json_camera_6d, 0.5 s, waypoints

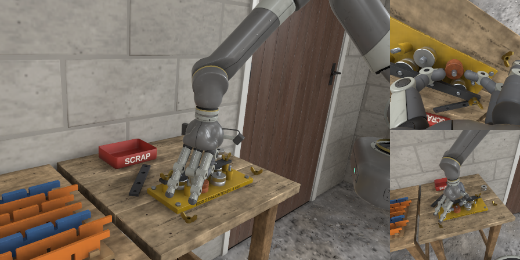R 16 138 873, -7 95 30, -41 25 -88, 40, tips 0 -33 158, 30 124 157, 0 31 161, -30 125 157. Base. Camera 436, 7 -95 -30
{"arm": {"position": [0.016, 0.138, 0.873], "rotation": [0.911, 0.183, -0.369, -0.406, 0.245, -0.881], "gripper": 0.040, "thumb": [0.000, -0.033, 0.158], "index": [0.030, 0.124, 0.157], "middle": [0.000, 0.031, 0.161], "ring": [-0.030, 0.125, 0.157]}, "base": [0.000, 0.000, 0.000]}

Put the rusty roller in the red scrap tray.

{"arm": {"position": [0.016, 0.139, 0.874], "rotation": [0.911, 0.184, -0.370, -0.407, 0.244, -0.880], "gripper": 0.020, "thumb": [0.000, -0.017, 0.152], "index": [0.030, 0.119, 0.162], "middle": [0.000, 0.008, 0.150], "ring": [-0.030, 0.118, 0.162]}, "base": [0.000, 0.000, 0.000]}
